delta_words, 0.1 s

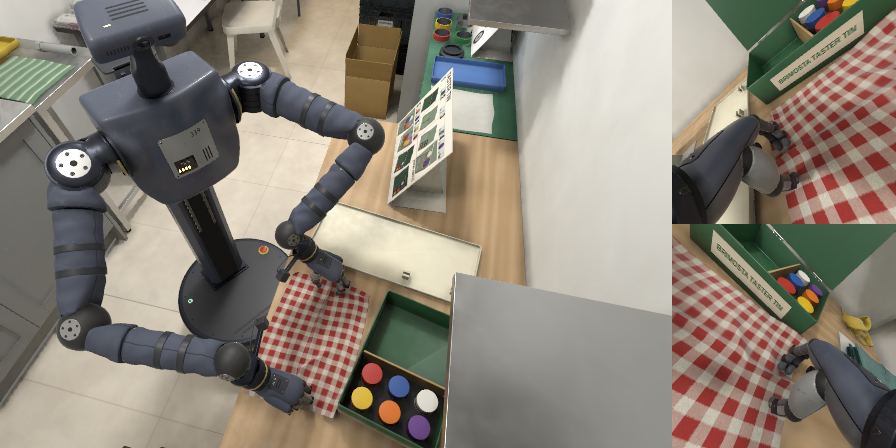R -107 987 220, 0 100 0, 96 0 -29, 41, tips 15 17 124, 24 73 125, 6 74 125, -10 40 66, -21 39 59. L -21 987 502, 0 100 0, -95 0 30, 41, tips 15 -18 124, 24 -73 126, 6 -74 125, -10 -40 66, -22 -39 59. Base. Camera 1002, 0 81 59, 100 0 0

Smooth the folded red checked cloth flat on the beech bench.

R down 2 near 1 tipaway 0 close 7t500503500i500497500m500496500r500500500l501500500 L down 2 tipaway 0 close 9t500495500i500506500m500505500r500500500l501499499 B500500500
